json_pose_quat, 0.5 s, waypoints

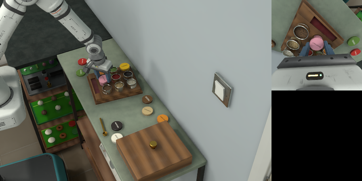R 557 1 63, 12 10 -99, -68 73 -1, 49. Base. Camera 319 -1281 1186, 22 70 -68, 94 -33 -4
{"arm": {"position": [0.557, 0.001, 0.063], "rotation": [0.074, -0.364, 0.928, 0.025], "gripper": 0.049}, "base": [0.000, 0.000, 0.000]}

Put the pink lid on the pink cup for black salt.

{"arm": {"position": [0.556, 0.001, 0.058], "rotation": [0.075, -0.364, 0.928, 0.024], "gripper": 0.059}}
